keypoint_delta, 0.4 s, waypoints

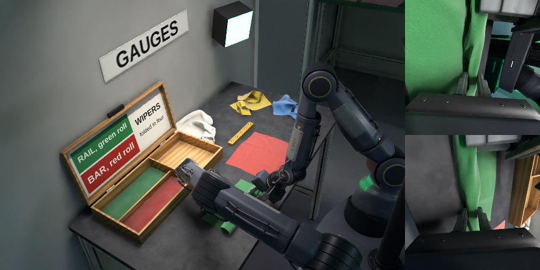R 117 1040 955, -51 79 34, -66 -61 44, 22. L 33 1040 859, 65 62 -44, 52 -78 -34, 20. Base. Camera 1068, -4 62 79, 100 7 0

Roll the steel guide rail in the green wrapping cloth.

R512500493494496503503503497 L512499492496505502503495497
